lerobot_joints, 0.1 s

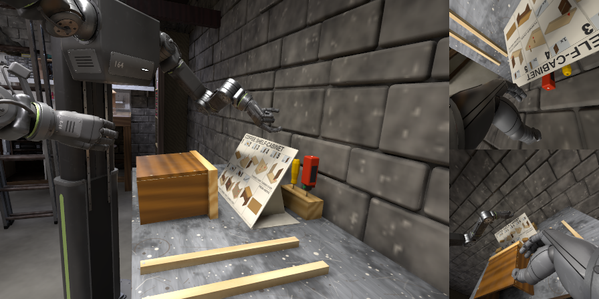R joints -52 109 -12 105 22 62 110, 283 -279 336, -47 85 -22, 88 45 -13, 30, tips 12 18 104, 18 61 105, 3 61 106, -10 62 102, -23 63 92. L joints 26 41 -44 117 -1 -71 -77, 567 232 354, 86 51 -4, -27 51 81, 62, tips 12 -2 104, 20 -76 105, 5 -77 105, -8 -34 55, -18 -33 50. Torso joints 930. Base. Camera 740 -671 406, -37 91 -19, 92 39 5
{"right_j1.pos": -52.4, "right_j2.pos": 109.1, "right_j3.pos": -11.8, "right_j4.pos": 105.3, "right_j5.pos": 22.2, "right_j6.pos": 62.3, "right_j7.pos": 109.9, "right_grip.pos": 37, "right_thumb_x.pos": 12.4, "right_thumb_y.pos": 18.3, "right_thumb_z.pos": 104.5, "right_index_x.pos": 17.8, "right_index_y.pos": 60.5, "right_index_z.pos": 105.3, "right_middle_x.pos": 3.2, "right_middle_y.pos": 60.6, "right_middle_z.pos": 105.6, "right_ring_x.pos": -10.5, "right_ring_y.pos": 61.6, "right_ring_z.pos": 102.1, "right_little_x.pos": -23.0, "right_little_y.pos": 63.2, "right_little_z.pos": 91.7, "left_j1.pos": 26.2, "left_j2.pos": 41.2, "left_j3.pos": -43.7, "left_j4.pos": 117.1, "left_j5.pos": -1.3, "left_j6.pos": -71.2, "left_j7.pos": -76.6, "left_grip.pos": 77, "left_thumb_x.pos": 12.2, "left_thumb_y.pos": -1.9, "left_thumb_z.pos": 104.2, "left_index_x.pos": 19.7, "left_index_y.pos": -76.3, "left_index_z.pos": 105.1, "left_middle_x.pos": 5.5, "left_middle_y.pos": -76.7, "left_middle_z.pos": 105.0, "left_ring_x.pos": -8.3, "left_ring_y.pos": -33.8, "left_ring_z.pos": 55.3, "left_little_x.pos": -18.0, "left_little_y.pos": -32.9, "left_little_z.pos": 49.7, "t1.pos": 929.8, "forward.pos": 0.0, "left.pos": 0.0, "turn_left.pos": 0.0}

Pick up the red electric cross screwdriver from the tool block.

{"right_j1.pos": -52.4, "right_j2.pos": 109.1, "right_j3.pos": -11.8, "right_j4.pos": 105.3, "right_j5.pos": 22.2, "right_j6.pos": 62.3, "right_j7.pos": 109.9, "right_grip.pos": 37, "right_thumb_x.pos": 12.5, "right_thumb_y.pos": 18.2, "right_thumb_z.pos": 104.5, "right_index_x.pos": 17.4, "right_index_y.pos": 61.2, "right_index_z.pos": 105.6, "right_middle_x.pos": 3.4, "right_middle_y.pos": 61.3, "right_middle_z.pos": 105.7, "right_ring_x.pos": -10.5, "right_ring_y.pos": 61.5, "right_ring_z.pos": 102.2, "right_little_x.pos": -23.0, "right_little_y.pos": 63.2, "right_little_z.pos": 91.7, "left_j1.pos": 28.0, "left_j2.pos": 34.0, "left_j3.pos": -38.2, "left_j4.pos": 112.8, "left_j5.pos": 0.6, "left_j6.pos": -76.8, "left_j7.pos": -67.6, "left_grip.pos": 77, "left_thumb_x.pos": 12.2, "left_thumb_y.pos": -1.7, "left_thumb_z.pos": 104.2, "left_index_x.pos": 19.7, "left_index_y.pos": -76.4, "left_index_z.pos": 105.1, "left_middle_x.pos": 5.4, "left_middle_y.pos": -77.1, "left_middle_z.pos": 105.0, "left_ring_x.pos": -8.4, "left_ring_y.pos": -34.1, "left_ring_z.pos": 56.1, "left_little_x.pos": -18.6, "left_little_y.pos": -32.9, "left_little_z.pos": 49.3, "t1.pos": 929.8, "forward.pos": 0.0, "left.pos": 0.0, "turn_left.pos": 0.0}
